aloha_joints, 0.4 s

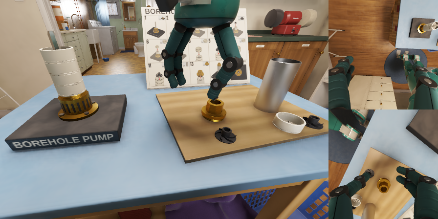R joints 114 58 -88 119 95 -76 49, 416 -95 119, 0 1 -100, 81 58 1, 58, tips 0 -38 145, 12 37 146, -12 37 147. L joints 34 138 0 68 -47 115 -96, 342 509 493, 0 -1 -100, 0 -100 1, 126, tips 0 75 145, 12 -74 147, -12 -74 147. Torso joints 415. Base. Head -8 31. Camera 189 -12 208, 85 -11 -52, -13 -99 0
[0.586, 2.413, 0.008, 1.193, -0.828, 2.015, -1.675, 1.00, 0.000, 0.075, 0.145, 0.012, -0.074, 0.147, -0.012, -0.074, 0.147, 1.990, 1.019, -1.528, 2.079, 1.661, -1.328, 0.848, 0.46, 0.000, -0.038, 0.145, 0.012, 0.037, 0.146, -0.012, 0.037, 0.147, 0.415, 0.000, 0.000, 0.000, -0.133, 0.542]

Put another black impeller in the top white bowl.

[0.584, 2.413, 0.009, 1.190, -0.829, 2.016, -1.678, 1.00, 0.000, 0.075, 0.145, 0.012, -0.074, 0.147, -0.012, -0.074, 0.147, 1.890, 1.228, -1.574, 2.232, 1.565, -1.272, 0.545, 0.27, 0.000, -0.026, 0.145, 0.012, 0.025, 0.146, -0.012, 0.025, 0.147, 0.414, 0.000, 0.000, 0.000, -0.132, 0.542]
